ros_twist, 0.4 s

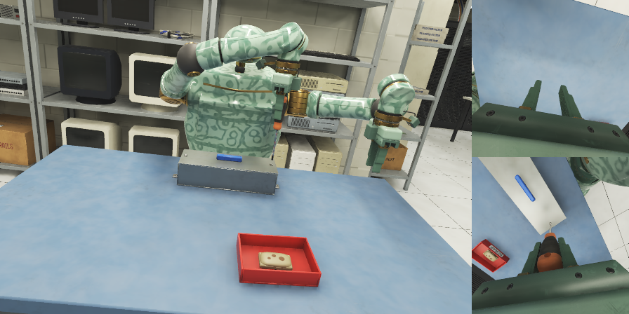R 421 127 241, 0 1 -100, -93 36 0, 31. L 520 399 150, -1 0 -100, 100 -1 -1, 36. Base. Camera 1376 -26 463, -93 4 -36, 0 99 12

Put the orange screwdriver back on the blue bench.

right_twist: {linear: {x: 0.002, y: 0.000, z: 0.044}, angular: {x: 0.00, y: 0.01, z: 0.98}}
right_gripper: {position: 0.000}
left_twist: {linear: {x: 0.000, y: 0.000, z: 0.000}, angular: {x: 0.00, y: 0.00, z: 0.00}}
left_gripper: {position: 0.036}
cmd_vel: {linear: {x: 0.000, y: 0.000}, angular: {z: 0.000}}
